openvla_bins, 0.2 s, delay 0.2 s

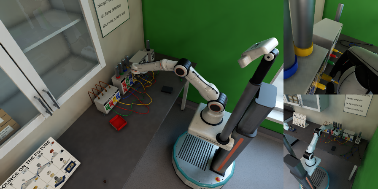R -50 -181 1686, -22 52 83, 51 -66 55, 6, tips 23 47 154, 25 85 157, 9 63 91, -15 61 81, -32 59 73. Base. Camera 2049, -7 -67 -73

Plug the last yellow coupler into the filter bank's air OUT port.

128 128 128 128 128 128 14 128 130 128 128 127 128 128 128 129 128 127 131 128 127 130 128 128 128
